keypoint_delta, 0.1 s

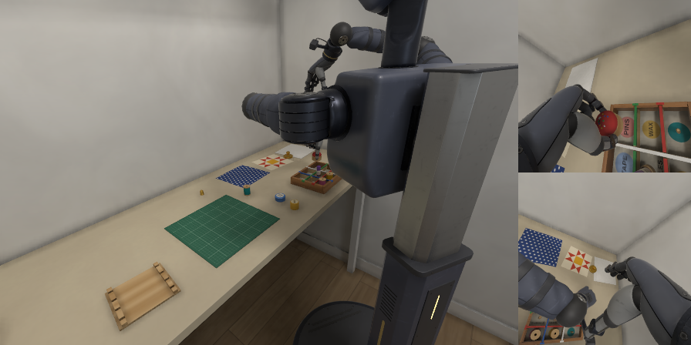R 223 140 1054, 0 100 0, -46 0 89, 96, tips 15 -12 123, 21 106 124, 4 106 125, -13 107 122, -28 104 102. L 253 445 1130, 0 100 0, -16 0 -99, 26, tips 15 -18 124, 14 -73 125, 6 -45 62, -10 -43 56, -22 -42 51. Base. Camera 542, -3 42 91, 100 6 0

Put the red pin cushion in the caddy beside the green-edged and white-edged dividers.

R499500500t500500500 L504520505502501517497500488t501485497i502515497m500501501r500500500l501501501 B500500500
